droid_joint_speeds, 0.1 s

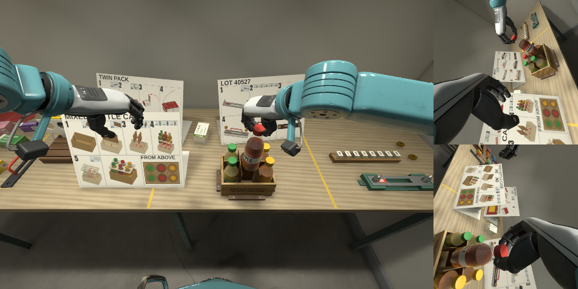R joints 88 44 -82 125 52 -70 29, 465 -111 326, 31 -19 -93, 65 76 6, 23, tips 15 24 124, 24 63 125, 6 61 125. L joints 94 70 -78 135 73 -63 11, 418 217 370, 30 16 -94, -61 79 -6, 42, tips 15 -18 125, 24 -75 125, 6 -75 125. Torso joints 434. Base. Head 0 48. Camera 111 0 650, 67 0 -74, 0 -100 0

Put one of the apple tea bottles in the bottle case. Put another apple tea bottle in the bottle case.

[-0.10, 0.01, -0.04, -0.03, -0.07, 0.07, -0.01, 0.92, 0.000, 0.000, 0.000, 0.000, 0.000, 0.000, 0.000, 0.000, 0.000, 0.00, 0.00, 0.00, 0.00, 0.00, 0.00, 0.00, 0.57, 0.000, 0.000, 0.000, 0.000, 0.000, 0.000, 0.000, 0.000, 0.000, 0.000, 0.000, 0.000, 0.00, 0.00, 0.00]
